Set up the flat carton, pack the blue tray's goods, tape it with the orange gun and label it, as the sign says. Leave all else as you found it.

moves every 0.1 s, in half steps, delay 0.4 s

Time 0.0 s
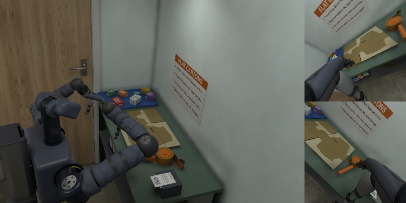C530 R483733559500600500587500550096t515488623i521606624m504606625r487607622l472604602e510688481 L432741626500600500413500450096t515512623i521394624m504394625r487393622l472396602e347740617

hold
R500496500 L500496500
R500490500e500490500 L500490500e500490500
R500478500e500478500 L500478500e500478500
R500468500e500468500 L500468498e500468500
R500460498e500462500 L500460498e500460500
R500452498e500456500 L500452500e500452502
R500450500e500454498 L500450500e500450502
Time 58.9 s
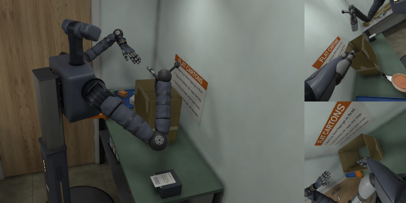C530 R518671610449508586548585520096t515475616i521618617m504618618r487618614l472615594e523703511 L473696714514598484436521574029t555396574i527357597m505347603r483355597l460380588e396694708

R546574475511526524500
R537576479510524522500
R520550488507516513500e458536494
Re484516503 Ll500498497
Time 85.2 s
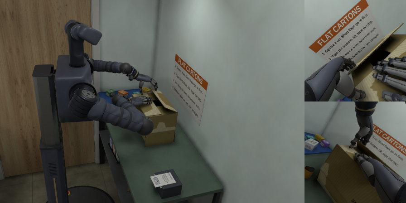C530 R496743641531591528568458560028t554603576i526640601m504653602r482644597l460620589e507706543 L512724670529596504405529486080t515500625i521405625m504405626r488404621l473405607e408701708

R558504523 L498534502497500525500t501510499i499499500
R566516526i500501499e507486497 L500528502t501512499i499498500
R561524521 Lt501512499i499497500
R538530505498500502500 Lt501510498i499496499
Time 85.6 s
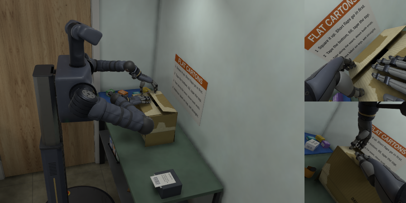C530 R496741641531591528568458560029t556604575i527642599m504653602r482644597l461620589e507705543 L511726670512599501402512485072t514494625i522408626m504405625r488404621l473405607e415702708

R515528493 Lm500500501
R509524492i500500499m500500501r500499502l499502498 Li499498499
Rr499499502l498501498 Li500499500
Ri499498502r499499502 Lt500502500i501500500
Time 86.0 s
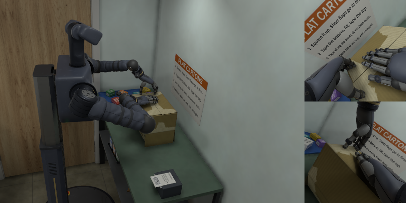C530 R508744645531591528568459560030t556604575i527644597m504653602r482644597l461620589e509702542 L511727670503600500401503485080t515501625i521408626m504405625r488404621l473405607e419703707

Rm499497504r499497503l497500499 Lt500501500m500503501
Rm498497504r499497504l497499500 L504508509m500503502
Ri499498503m498495505r498496505l497500498 L511476524499496504500t500500501
Ri499497504m498495506l497500498 L527450544500492500500t499498501m499504502
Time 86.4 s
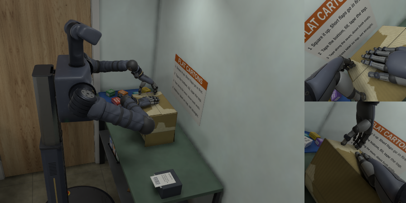C530 R509745645532590528567457561032t556604574i527646594m505656599r483647595l462624585e509703541 L511728670503600500401503485086t516505623i520405625m504403624r488404621l473405607e419703707

R503518493l497500498 L554446557499486494500t500496501m499501500
Ri499496505m499495506r499497504l497500497 L570462564500482490500t500496500m500499499
Rt501499502i500496505l497501496 L572478567499478484500
Ri500495506l498501496 L562490567500474478500
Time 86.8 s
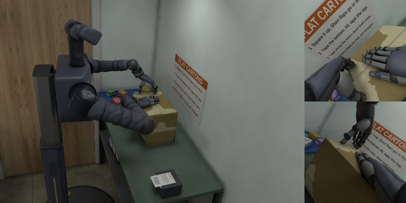C530 R510745645532590529567457561031t555605574i527646594m505656599r483647595l461623585e509703541 L511726672502600500401502484086t515506623i521405625m504405626r488404621l473405607e420702707

Ri500495505r498495505l500501499 L544502561499472474500
Rt502498502m498494507r498495506l501501501 L528514552499472474500
Rt501498502i499495505r498495505l502500502 L515522544497472474500
Ri499495506m498493507r498496504l502498503 L503528538497472476500
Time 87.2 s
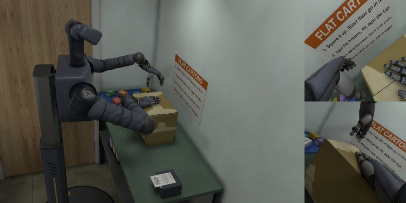C530 R510745645532590529567457561031t555605573i527645595m505656599r483647595l458623583e509703541 L524717685509600500404509472081t515501624i521405625m504405626r488404621l473405607e427701706

Rr498495505 L494534532497472476500
Ri499495506m498493507 L483538526495472476500
Rt500499502r498495505 L467546519494470479500
Rm498493507r498495504 L453552511492470481500
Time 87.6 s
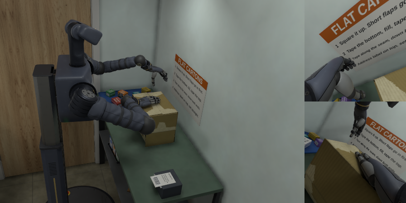C530 R510745645532590529567457560031t556604574i527645595m505655600r483646596l459625582e509703541 L531719697528596502416525453081t515501624i521405625m504405625r488404621l473405607e424705705

Ri499495505r498496503 L444554503493470483500e435536472
Rr498497502 L434556497493468487500e434538466
Rm498493508r498498501 L423558491492468489500
Rr498498500 L416558486491470494500
